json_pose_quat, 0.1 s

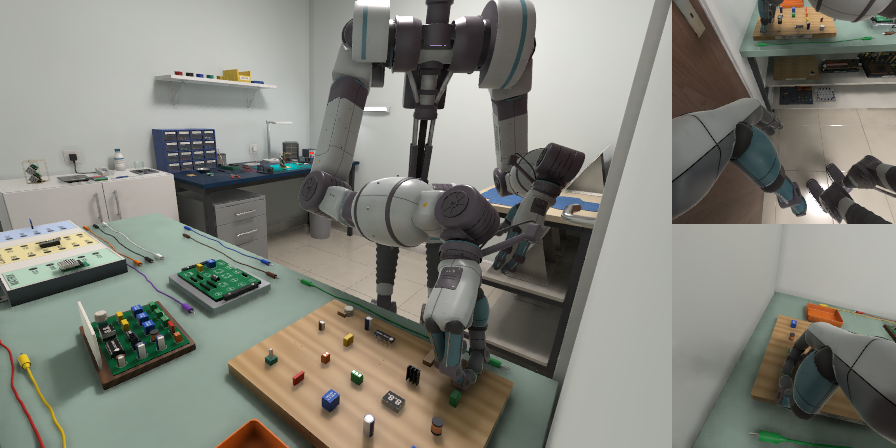R 722 -18 21, 23 25 -94, 74 -67 0, 0, tips 24 46 133, 28 70 135, 9 54 80. L 256 187 50, -40 -26 -88, -91 25 34, 119, tips 21 14 152, 30 -130 154, 6 -130 154. Base. Camera 1132 -182 376, -95 -8 -31, -9 100 2
{"right": {"position": [0.722, -0.018, 0.021], "rotation": [0.067, -0.901, -0.398, -0.158], "gripper": 0.000, "thumb": [0.024, 0.046, 0.133], "index": [0.028, 0.070, 0.135], "middle": [0.009, 0.054, 0.080]}, "left": {"position": [0.256, 0.187, 0.050], "rotation": [0.246, 0.613, -0.750, -0.026], "gripper": 0.119, "thumb": [0.021, 0.014, 0.152], "index": [0.030, -0.130, 0.154], "middle": [0.006, -0.130, 0.154]}, "base": [0.000, 0.000, 0.000]}

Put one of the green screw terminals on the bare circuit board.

{"right": {"position": [0.721, -0.019, 0.029], "thumb": [0.025, 0.055, 0.128], "index": [0.029, 0.060, 0.130], "middle": [0.009, 0.055, 0.079]}, "left": {"thumb": [0.021, 0.013, 0.152]}}
